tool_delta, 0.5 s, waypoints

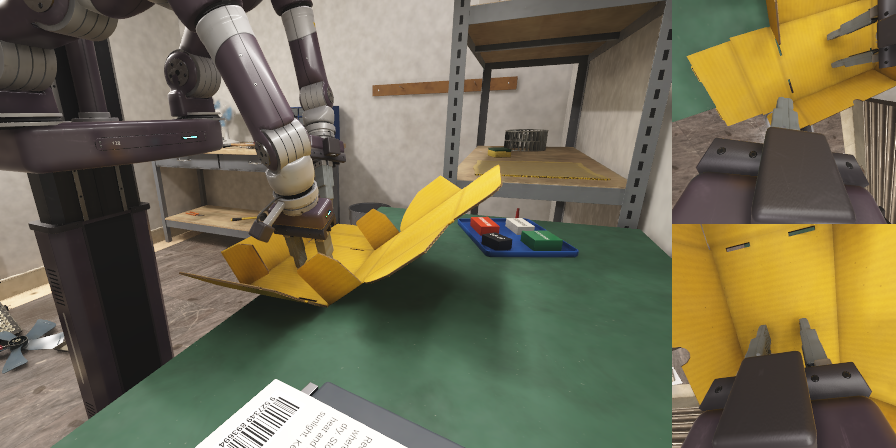R -45 247 584, 14 94 32, 92 0 -39, 43. L -26 165 754, 8 90 -42, -78 -21 -59, 0. Base. Camera 1126, -1 29 96, 100 2 0

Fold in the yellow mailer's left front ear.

R498498509501500500501 L420506488493489538501 B500499500
